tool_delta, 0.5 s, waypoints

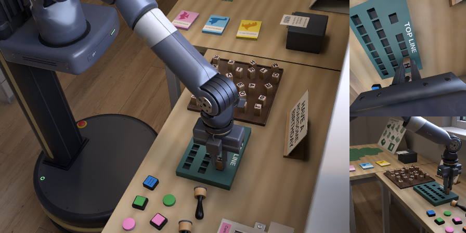R 31 815 625, 1 100 0, 92 -1 -38, 17. Base. Camera 869, -7 72 69, 99 10 0

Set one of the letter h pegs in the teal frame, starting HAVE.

R499500511500500500483 B500500500
